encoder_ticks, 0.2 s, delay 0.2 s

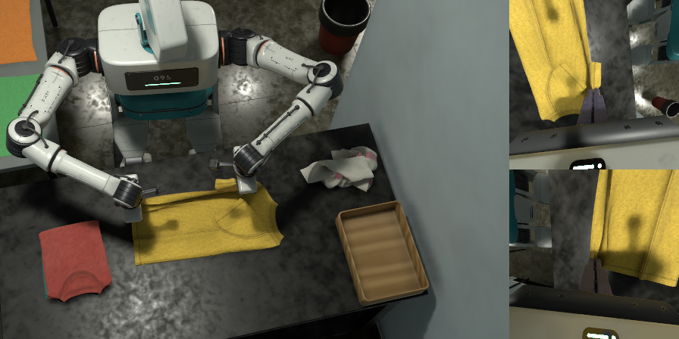R joints 103 27 -108 91 -64 86 -32, 414 -113 36, -28 1 -96, 96 2 -28, 4. L joints 122 41 -118 102 121 -87 -35, 407 201 110, -18 0 -98, -98 -3 18, 2. Torso joints 198. Base. Camera 1182 8 1882, -41 12 -90, 13 99 7
3220,2352,823,3087,1320,3027,1688,4,3440,2510,709,3211,3426,1063,1644,2,198,0,0,2048

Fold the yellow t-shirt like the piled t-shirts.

3183,2299,829,2937,1375,3107,1606,6,3361,2419,716,2993,3447,1008,1531,0,198,0,0,2048
